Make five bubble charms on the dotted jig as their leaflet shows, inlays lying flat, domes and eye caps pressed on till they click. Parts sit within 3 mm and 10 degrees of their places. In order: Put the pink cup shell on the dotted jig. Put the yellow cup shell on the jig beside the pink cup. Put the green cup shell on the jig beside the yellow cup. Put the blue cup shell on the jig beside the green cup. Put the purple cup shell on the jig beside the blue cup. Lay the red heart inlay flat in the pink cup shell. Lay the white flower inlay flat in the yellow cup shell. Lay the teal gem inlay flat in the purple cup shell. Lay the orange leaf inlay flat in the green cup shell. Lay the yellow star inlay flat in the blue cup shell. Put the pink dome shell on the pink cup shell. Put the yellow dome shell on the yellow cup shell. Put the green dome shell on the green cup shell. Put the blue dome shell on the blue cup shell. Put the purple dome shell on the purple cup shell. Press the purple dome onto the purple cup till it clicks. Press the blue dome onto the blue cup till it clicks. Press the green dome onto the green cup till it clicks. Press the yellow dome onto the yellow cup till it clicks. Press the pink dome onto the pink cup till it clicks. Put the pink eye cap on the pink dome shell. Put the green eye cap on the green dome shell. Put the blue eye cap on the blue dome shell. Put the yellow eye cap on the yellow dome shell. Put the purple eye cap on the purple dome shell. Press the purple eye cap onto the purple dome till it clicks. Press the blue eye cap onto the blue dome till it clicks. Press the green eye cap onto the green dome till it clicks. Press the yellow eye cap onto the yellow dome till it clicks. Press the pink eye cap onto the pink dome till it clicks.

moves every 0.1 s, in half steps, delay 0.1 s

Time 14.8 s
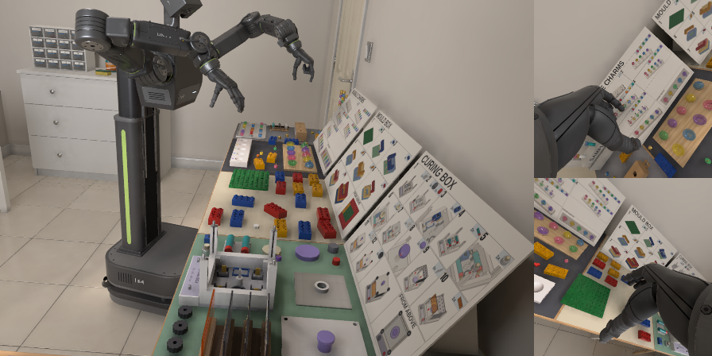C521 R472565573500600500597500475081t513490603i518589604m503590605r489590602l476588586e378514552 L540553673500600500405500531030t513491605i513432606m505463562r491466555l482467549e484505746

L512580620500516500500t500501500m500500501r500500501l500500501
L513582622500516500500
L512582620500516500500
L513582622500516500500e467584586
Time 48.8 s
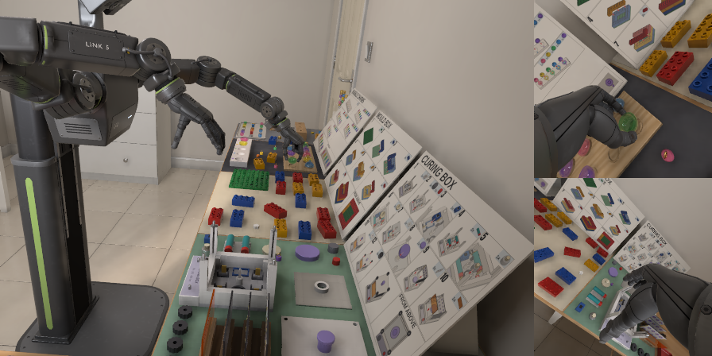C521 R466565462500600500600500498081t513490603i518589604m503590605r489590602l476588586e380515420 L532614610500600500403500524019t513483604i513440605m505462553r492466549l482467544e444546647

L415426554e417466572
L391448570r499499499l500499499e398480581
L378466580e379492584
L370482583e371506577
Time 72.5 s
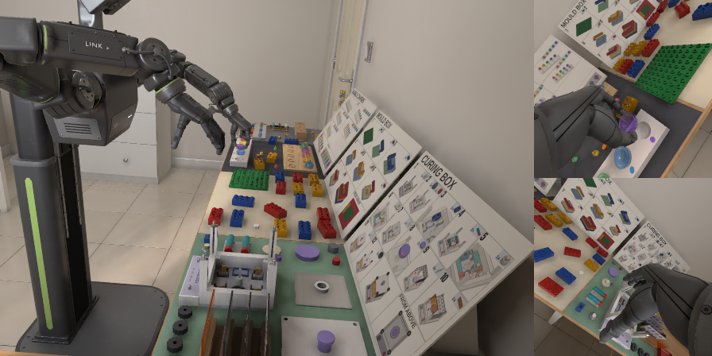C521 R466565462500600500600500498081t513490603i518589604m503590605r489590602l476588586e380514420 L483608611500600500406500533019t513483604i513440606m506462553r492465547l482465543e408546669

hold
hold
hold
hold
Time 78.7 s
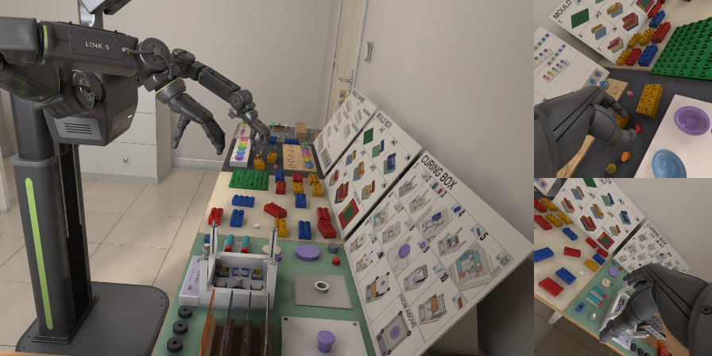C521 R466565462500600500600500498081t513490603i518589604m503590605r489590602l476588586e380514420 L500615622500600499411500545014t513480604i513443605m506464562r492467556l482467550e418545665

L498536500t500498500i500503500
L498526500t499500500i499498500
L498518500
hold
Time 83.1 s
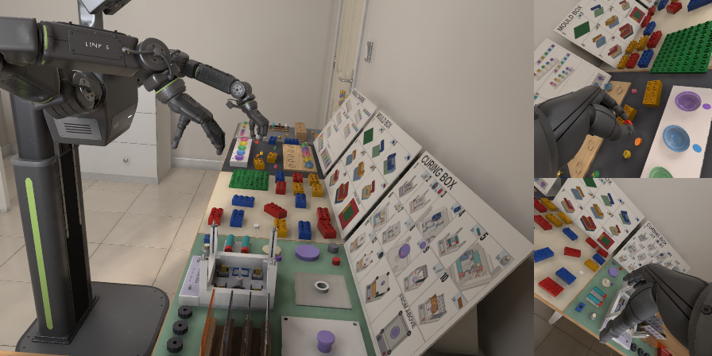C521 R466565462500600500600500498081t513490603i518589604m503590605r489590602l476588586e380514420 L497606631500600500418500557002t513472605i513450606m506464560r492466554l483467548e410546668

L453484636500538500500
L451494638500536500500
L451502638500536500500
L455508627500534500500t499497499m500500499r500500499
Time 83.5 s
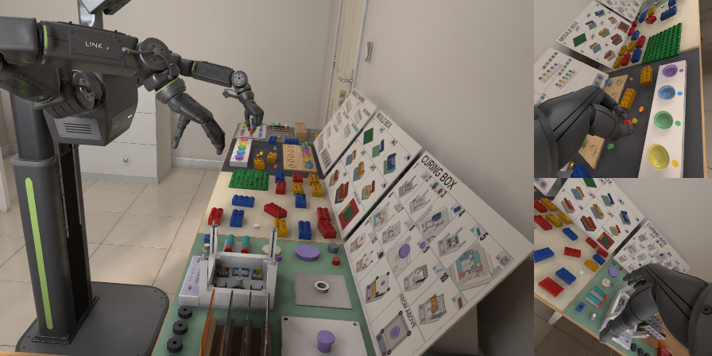C521 R466565462500600500600500498081t513490603i518589604m503590605r489590602l476588586e380514420 L491602651500600500430500572002t513472605i513450606m506464560r492466554l483467548e403547670

L461514611500530502500
L473522581500522502500
L481528551502514502500
L489528526
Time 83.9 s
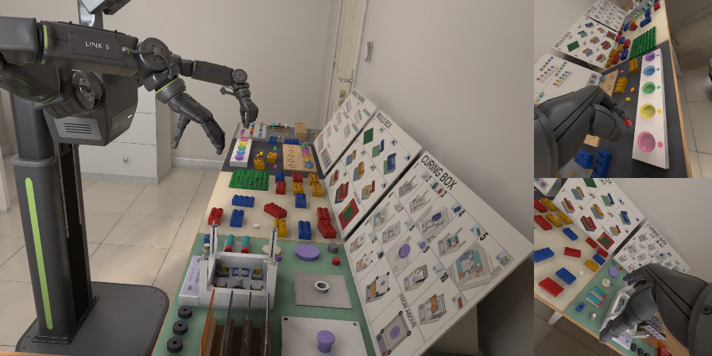C521 R466565463500600500600500498081t513490603i518589604m503590605r489590602l476588586e380514420 L485604669500600499443501582003t512472605i513450606m506464559r492466553l483467548e404548670

L493524511
hold
hold
L498502500
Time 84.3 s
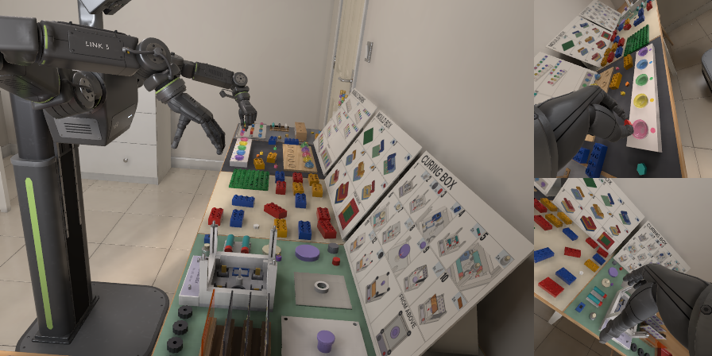C521 R466565463500600500600500498081t513490603i518589604m503590605r489590602l476588586e380514420 L483608672500600500445500584003t512472605i513450606m506464559r492466553l483467548e405549670

hold
hold
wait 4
L499512496500494498500
L499524494500490498500t501496499i500503499
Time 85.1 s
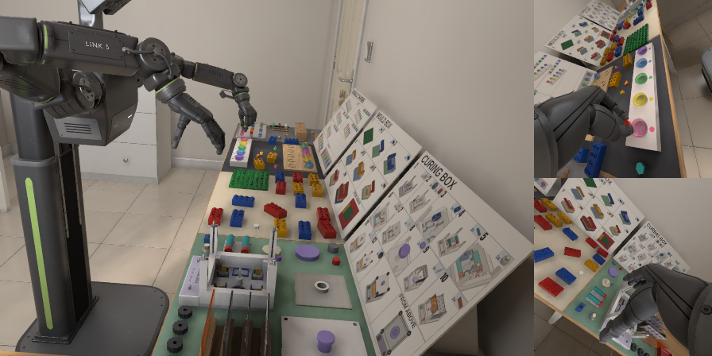C521 R466565462500600500600500498081t513490603i518589604m503590605r489590602l476588586e380514420 L483608673500600500445500584003t512472605i513450606m506464559r492466553l483467548e405549670

L499532494500488498500
L499532496
L498526498
L498520498500498500500
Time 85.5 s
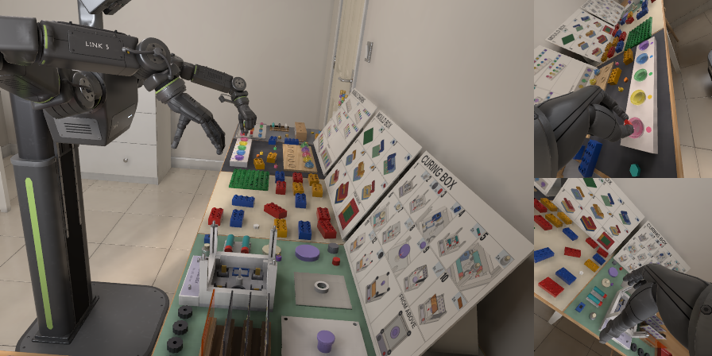C521 R466565463500600500600500498081t513490603i518589604m503590605r489590602l476588586e380514420 L484614672501600500441500581003t512472605i513450606m506464559r492466553l483467548e405550670

hold
hold
hold
hold
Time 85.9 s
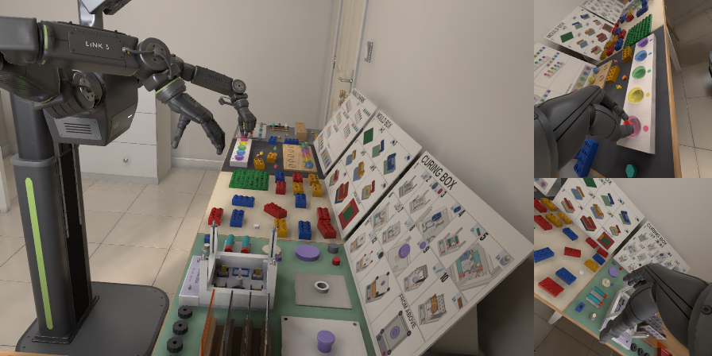C521 R466565463500600500600500498081t513490603i518589604m503590605r489590602l476588586e380514420 L484615672500600500441500580003t512472605i513450606m506464559r492466553l483467548e405550670

Lt501497499i501502499
Lt500499500i500501500
Lt500501500i500499500
Lt500502500
Lt500502500i500498500
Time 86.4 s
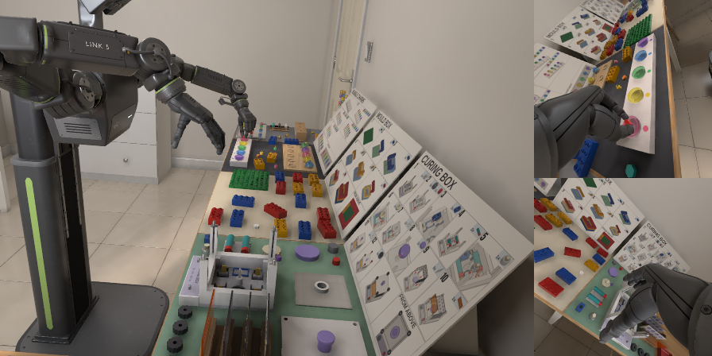C521 R466565462500600500600500498081t513490603i518589604m503590605r489590602l476588586e380514420 L484615672500600500441500580004t512473605i513449606m506464559r492466553l483467548e405550670

Lt500503500i500497500
Lt500503500i499496500m500500501
Lm500500502r500500501l500500501
Lr500500502
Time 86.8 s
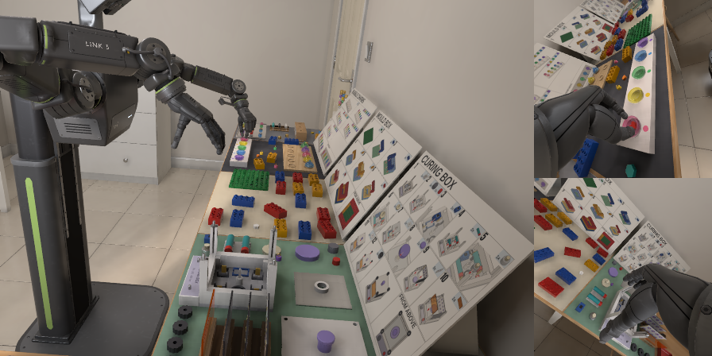C521 R466565462500600500600500498081t513490603i518589604m503590605r489590602l476588586e380514420 L484615672500600500441500580008t512476605i513446606m506464560r492466553l483467548e405550670

Lm500500502l500500502
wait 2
L500486500i500501500
L500472500r500500501
L500460502
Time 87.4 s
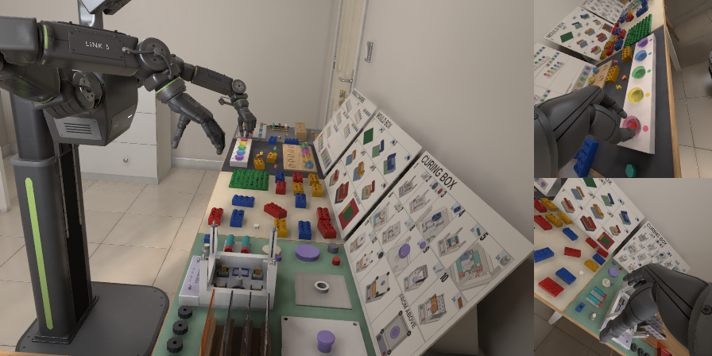C521 R466565463500600500600500498081t513490603i518589604m503590605r489590602l476588586e380514420 L484615672500600500441500580010t512477605i512444606m506464562r492466555l482467550e405550670

L501456504
L498466502
hold
L498490500
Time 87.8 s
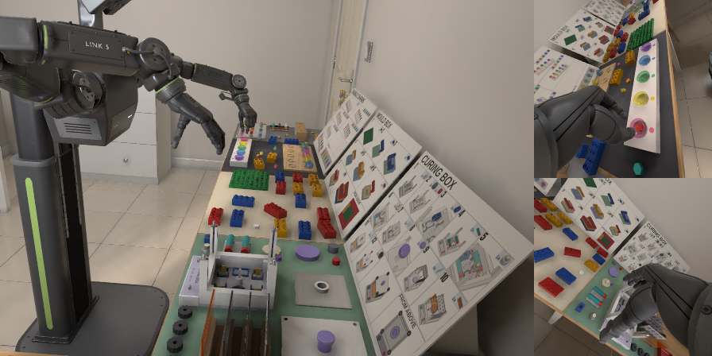C521 R466565462500600500600500498081t513490603i518589604m503590605r489590602l476588586e380514420 L484609672501600500441500580009t512477605i512445606m506464562r492466556l482467550e404549670

hold
hold
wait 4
Lt504498500i500498500m499500501
Lt524488497i499479500m499500512r499501504l500500501
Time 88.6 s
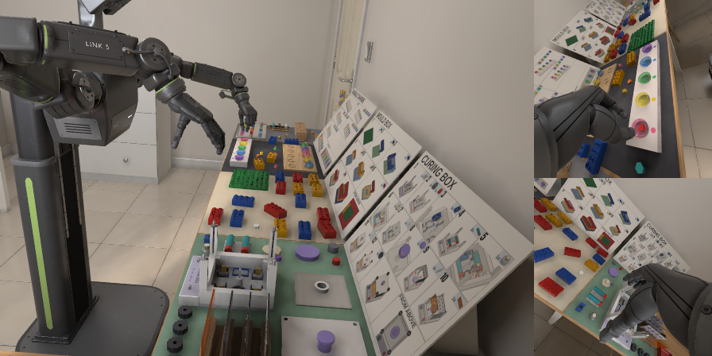C521 R466565462500600500600500498081t513490603i518589604m503590605r489590602l476588586e380514420 L484608673500600500441500580009t512477605i512445606m506464562r492466556l482467550e404549670

Lt539473487i501457493m497475538r498494527l500500512
Lt538459474i507447482m497431536r495460544l494483533
Lt517453465i508462481m498415511r494423528l486447531
Lt497461468i508477484m501437488r495424501l482435510
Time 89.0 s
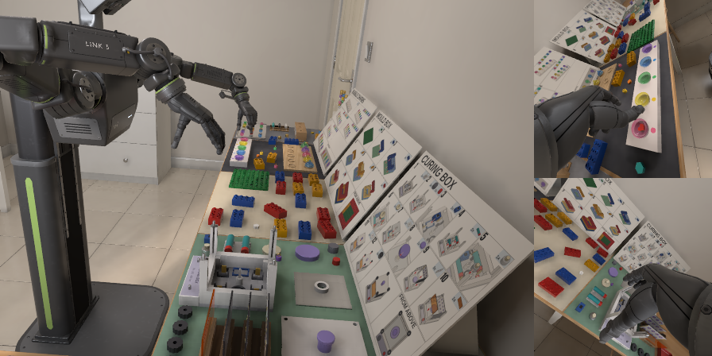C521 R466565463500600500600500498081t513490603i518589604m503590605r489590602l476588586e380514420 L484608673500600500441500580024t557445587i516396596m502419606r488446596l480460576e404549670

Lt488476480i505490491m502473485r499454484l489449488
Lt494492493i501499499m501494495l498482490
Lt497504504i495519515m500516509r501504503l501495495
Lt495517511i492546523m500556513r502541514l502515509
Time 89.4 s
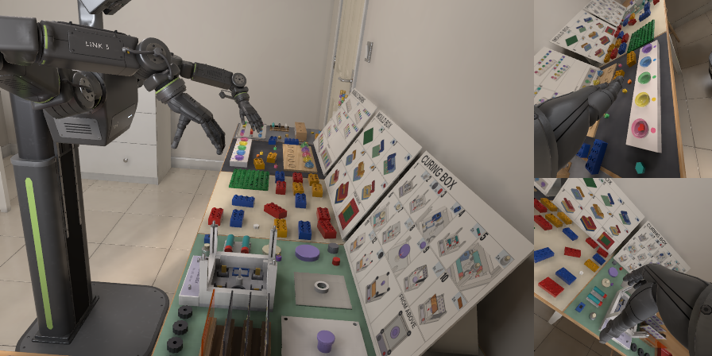C521 R466565462500600500600500498081t513490603i518589604m503590605r489590602l476588586e380514420 L484608673500600500441500580022t550414562i522382585m504376590r485384587l466401576e404549670

Lt486529511i494566517m501580486r505574496l509550507
Lt477537503i498554506m502564464r505569467l513563484
Lt477531495m502530464r504539458l511546466
Lt484520496i501515497l507517471
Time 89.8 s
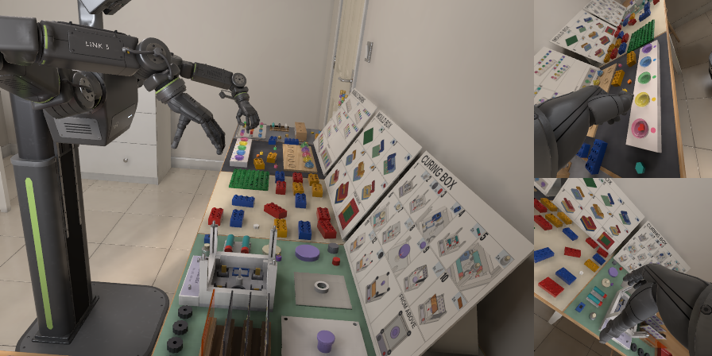C521 R466565462500600500600500498081t513490603i518589604m503590605r489590602l476588586e380514420 L484608673500600500441500580000t535441574i514445608m504457583r490456584l474451582e404549670

Lt491508497m500502494r501502492l503502488
Lt496504499i500504499m500500496r500500495l501500495
L498504498t498501499m500500497
L498514498t499501499i500502499
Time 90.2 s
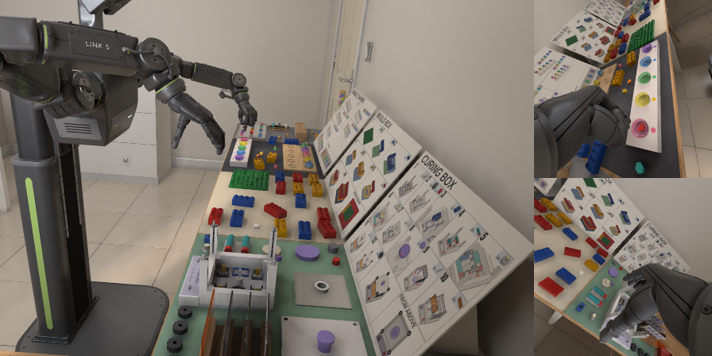C521 R466565462500600500600500498081t513490603i518589604m503590605r489590602l476588586e380514420 L484608673500600500441500580000t519461569i514458605m505464564r492467558l481468553e404549670

L497526496t499501499l500500499
L497532496
L497532496i500501500
L498528498
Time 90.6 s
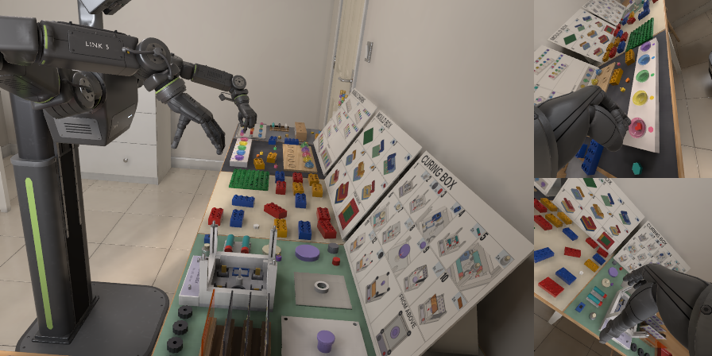C521 R466565462500600500600500498081t513490603i518589604m503590605r489590602l476588586e380514420 L484611672500600500441500580000t518462568i515460604m505463563r492466555l481467550e405550670

L498520498i500501500
L498512498i500499500
hold
hold
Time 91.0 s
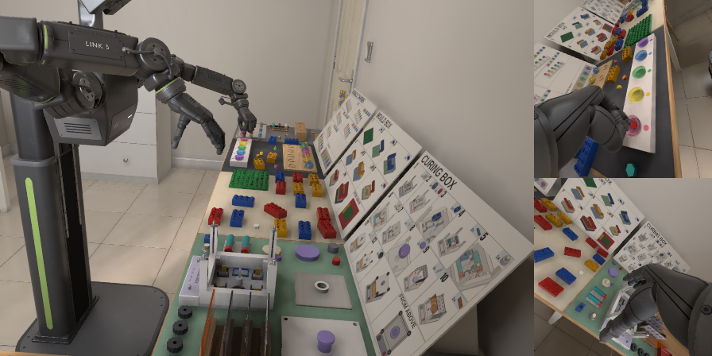C521 R466565463500600500600500498081t513490603i518589604m503590605r489590602l476588586e380514420 L484615672500600500441500580000t518463568i515461604m505463563r492466555l481467550e405550670

hold
L498504500i500499500
L498508500
L498512500i500499500
L498510498i500499500
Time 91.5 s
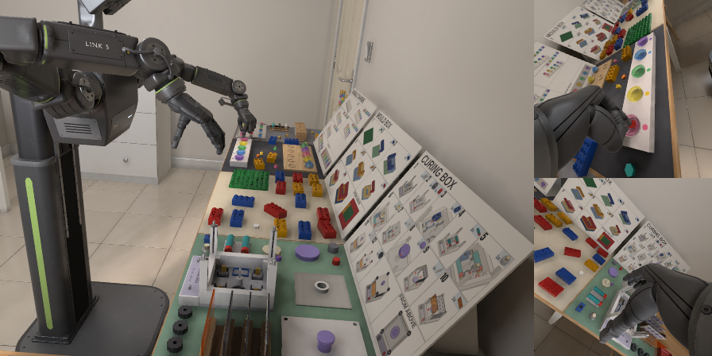C521 R466565462500600500600500498081t513490603i518589604m503590605r489590602l476588586e380514420 L484616672500600500441500580000t518463568i515462604m505463563r492466555l481467550e406551670

L498508498i499498501
hold
L500502500i500499501
L502502502i500498501
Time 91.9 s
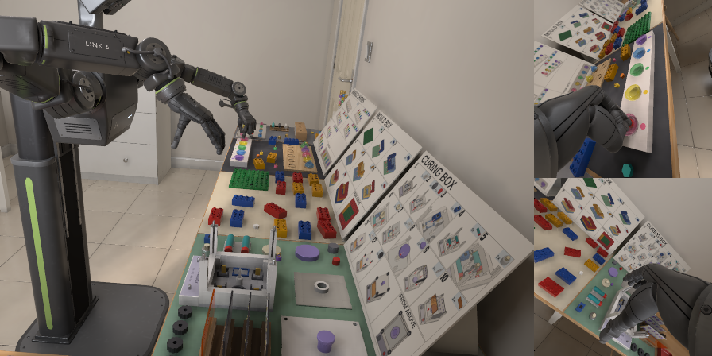C521 R466565462500600500600500498081t513490603i518589604m503590605r489590602l476588586e380514420 L484618672500600500441500580000t518463568i515462604m505463563r492466555l481467550e406551669

Li500497501
L503502504i499497501
Li499496501
L502500502
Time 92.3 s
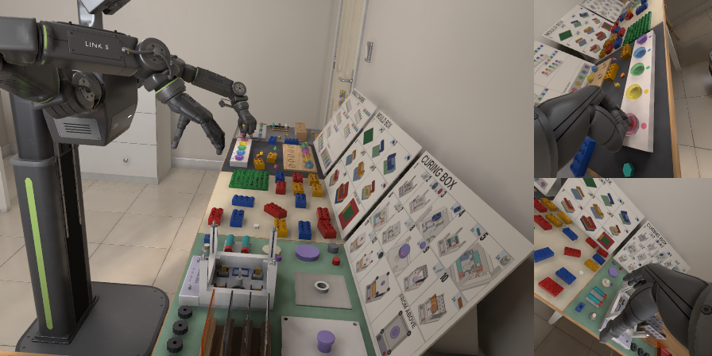C521 R466565462500600500600500498081t513490603i518589604m503590605r489590602l476588586e380514420 L484618672500600500441500580000t518463568i515462604m505463563r492466555l481467550e407551669

L500496500
L500486500
L498472500i499496501
L498456498i499497501
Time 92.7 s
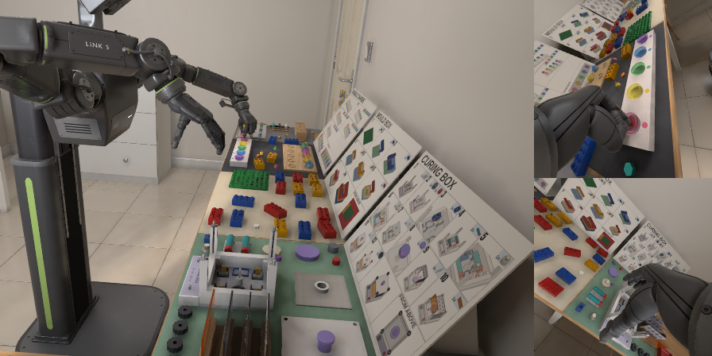C521 R466565462500600500600500498081t513490603i518589604m503590605r489590602l476588586e380514420 L484617673500600500441500580000t518463568i515461604m505463563r492466555l481467550e407551669

L498448498i500498501
L498448498
L498460500i500501500
Li500501500
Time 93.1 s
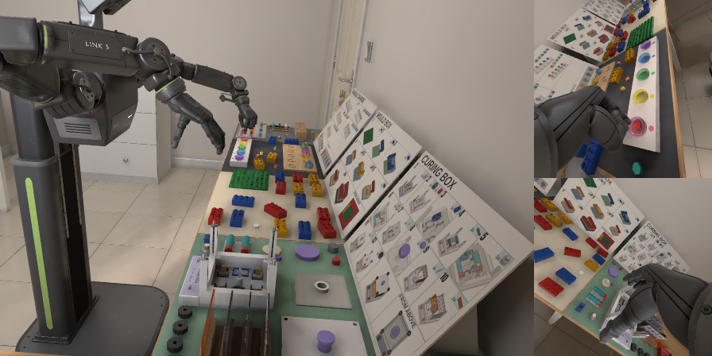C521 R466565462500600500600500498081t513490603i518589604m503590605r489590602l476588586e380514420 L484611673501600500441500580000t518463568i515459605m505463563r492466555l481467550e405550670

hold
hold
L498498498
hold
hold
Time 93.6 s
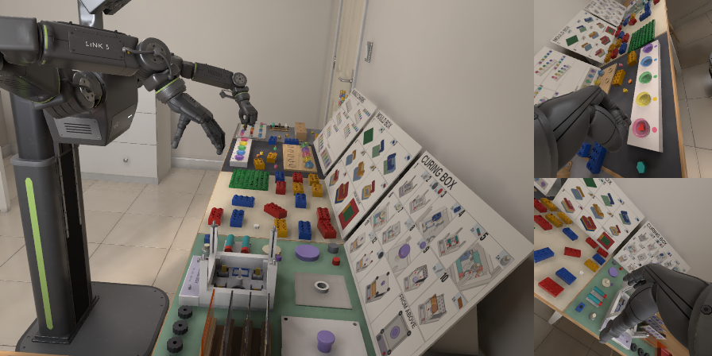C521 R466565463500600500600500498081t513490603i518589604m503590605r489590602l476588586e380514420 L484608673500600500441500580000t518463568i515461604m505463563r492466555l481467550e404549670

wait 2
Lt500500502i499497501
Lt499501513i498485503
Lt497515531i497468503
Lt496539533i499458499l501500500
Lt497543521i500463496
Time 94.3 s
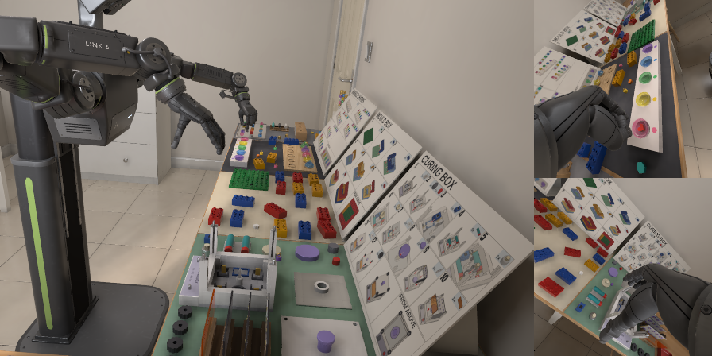C521 R466565463500600500600500498081t513490603i518589604m503590605r489590602l476588586e380514420 L484608673500600500441500580016t515477598i512434608m505463563r492466555l481467550e404549670

Lt498533506
Li500489497
Lt499506499
hold
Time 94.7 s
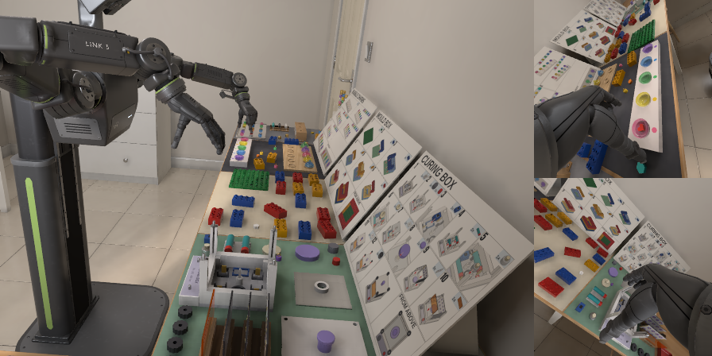C521 R466565463500600500600500498081t513490603i518589604m503590605r489590602l476588586e380514420 L484608673500600500441500580058t513509604i513413605m505463563r492466555l482467550e404549670

hold
L498508498500488500500t500495501i500506501
L498516498500478500500t500489501i500512501
L496524499500466500500t500485501i500511501
L496528499500462500500t500488500i500511500
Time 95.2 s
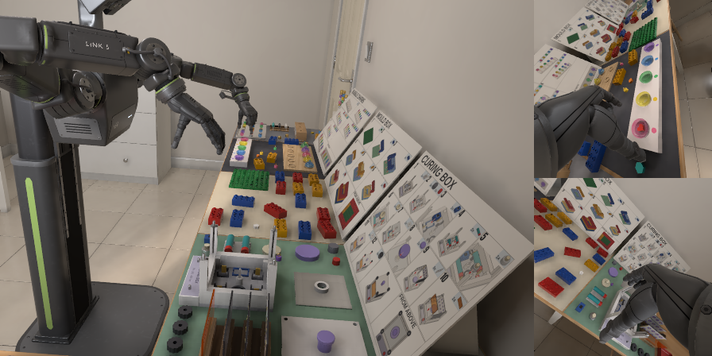C521 R466565462500600500600500498081t513490603i518589604m503590605r489590602l476588586e380514420 L484609673500600500437500578051t513505604i513418605m505463563r492466555l482467550e404549670

L495528497500468500500t500491500i500506500
L496530499500476500500i500505500
L498530498t500496500i500503500
L498530498m500500498r500500499l500500499
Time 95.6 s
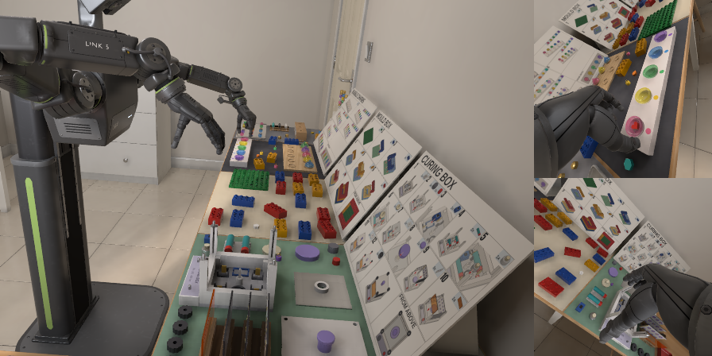C521 R466565462500600500600500498081t513490603i518589604m503590605r489590602l476588586e380514420 L484614672500600500425500566033t513492605i513428605m505463563r492466555l482467550e400550671

L498526498t500501500m500500499r500500501l501500500
L498520498t500499500i500504500m500500499r500500499l500500499
Lt500501500i500501500m500500501r500500501l500500501
Lt500499500
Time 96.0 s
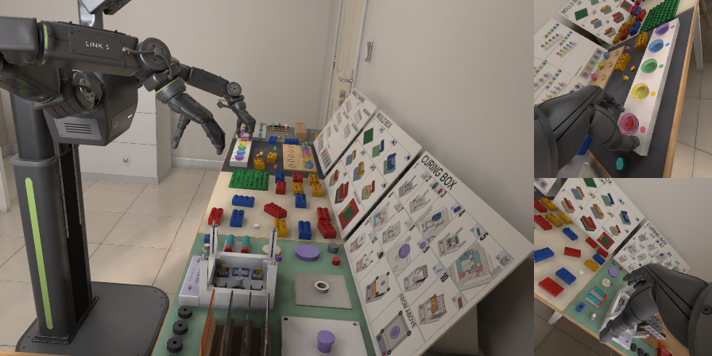C521 R466565463500600500600500498081t513490603i518589604m503590605r489590602l476588586e380514420 L484618672500600500423500564031t512491605i513431605m505463561r492466555l482468550e400551671

hold
Li500498500
Lt501500500l500500499
hold
Lt500497500i500502500
Lt500495500i500505500
hold
Lt500495500i500505500
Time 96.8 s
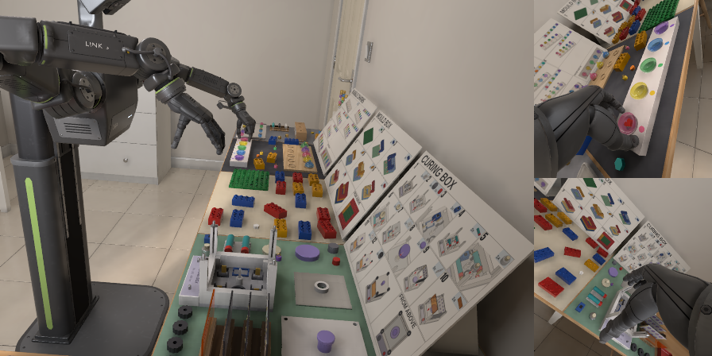C521 R466565462500600500600500498081t513490603i518589604m503590605r489590602l476588586e380514420 L484618672500600500423500564027t512488605i513434605m505463562r492466556l482468550e401551671

Lt500495500i500505500
Li500505500
Lt500495500i500505500
Lt500495500i500505500
Lt500495500i500506500
Lt500499500i500502500
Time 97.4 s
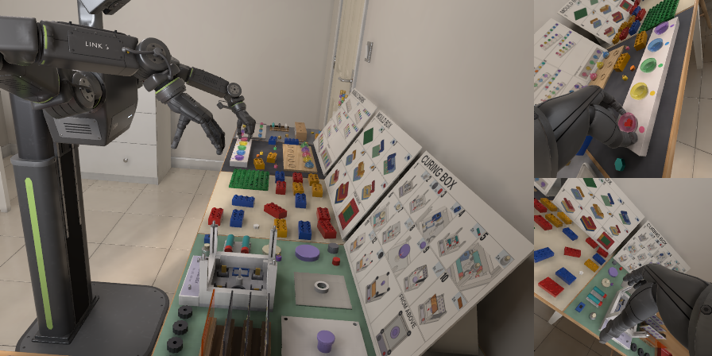C521 R466565462500600500600500498081t513490603i518589604m503590605r489590602l476588586e380514420 L484618672500600500423500564020t512484605i512438606m505463562r492466556l482468550e401551671

Lt501495499i501506499m500500499r500500499
Lt501490498i502511498m500500497r500500497l501499498
hold
Lt500490498i501511497m500500497l501499498
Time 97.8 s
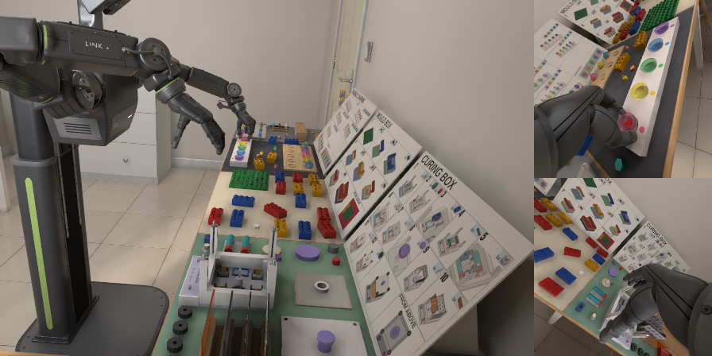C521 R466565462500600500600500498081t513490603i518589604m503590605r489590602l476588586e380514420 L484618672500600500423500564019t513483605i513439606m505463561r492466555l482467549e401551671

Lm500500497r500500498l500500498
Li501511498r500500498l500500498
Lm500500497r500500498l500500498
hold
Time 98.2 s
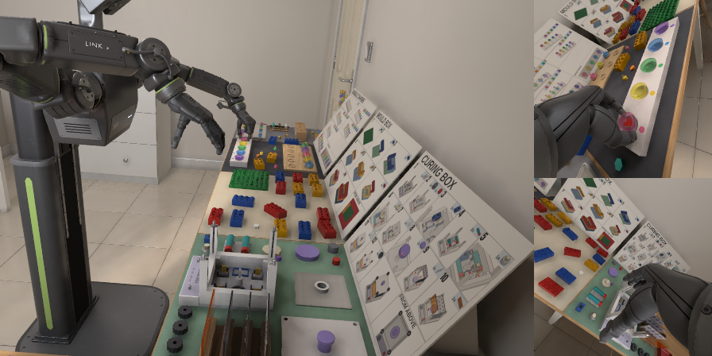C521 R466565462500600500600500498081t513490603i518589604m503590605r489590602l476588586e380514420 L484618672500600500423500564018t513482604i512440605m505463557r492466551l482467546e401551671

Lm500500498r500500498l500499498
Lm500500498r500500498
L498494500
L498488500500498500500
L498482500500492500500m500499499r500499499l500499499
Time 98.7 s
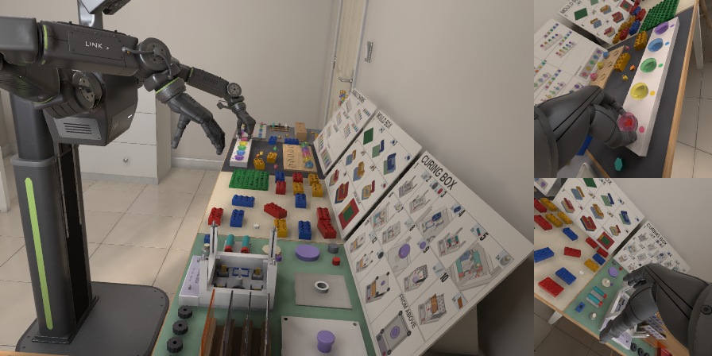C521 R466565462500600500600500498081t513490603i518589604m503590605r489590602l476588586e380514420 L484618672500600500423500564018t513482604i513440606m505463554r492467549l482466544e400551671

L500480498500484498500
L500482498500474498500
L500484498500464500500
L498488498500456500500r500499499
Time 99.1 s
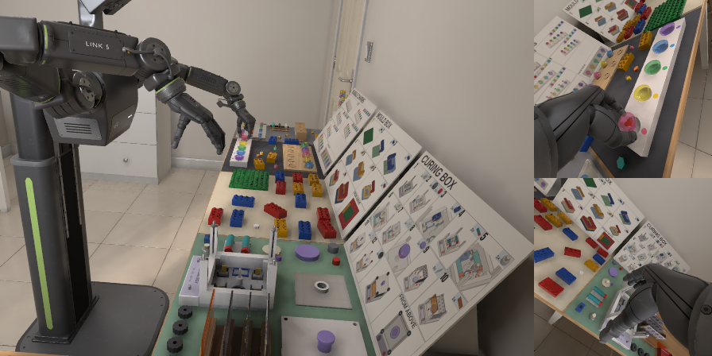C521 R466565463500600500600500498081t513490603i518589604m503590605r489590602l476588586e380514420 L484616672500600500419500559019t513482605i513440606m505462553r492466548l482465543e398550671

L498490498500454500500
L498490500500452500500
L498490498500454500500
L498490498500460500500
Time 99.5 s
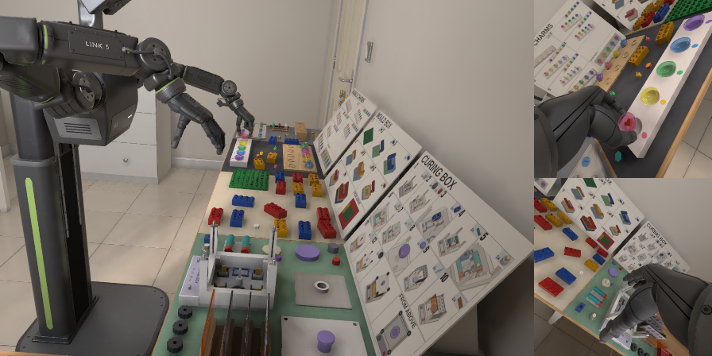C521 R466565462500600500600500498081t513490603i518589604m503590605r489590602l476588586e380514420 L484615672500600500408500538019t513482604i513440606m505462553r492465547l482465543e394550672

L500492498500468498500
hold
L498496498500488498500
hold
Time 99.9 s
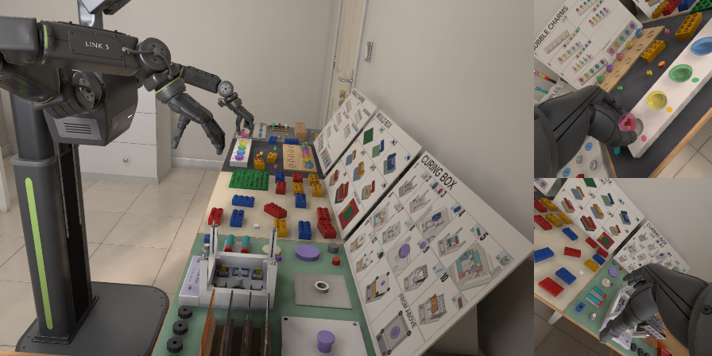C521 R466565462500600500600500498081t513490603i518589604m503590605r489590602l476588586e380514420 L484614672500600500402500520019t513482604i513440606m505462553r492465547l482465543e391550672

L498498500500498500500
hold
hold
hold
hold
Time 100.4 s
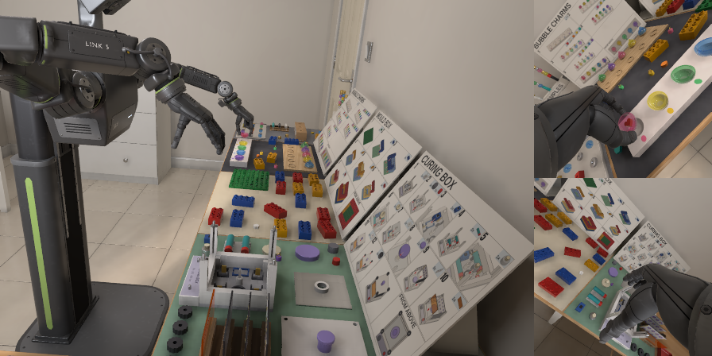C521 R466565462500600500600500498081t513490603i518589604m503590605r489590602l476588586e380514420 L484613673500600500402500518019t513482605i513440606m505462553r492465547l482465543e390550672

L498498498
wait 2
L498508498500506500500
L498516498500512500500
L498524498
L498524498500508500500
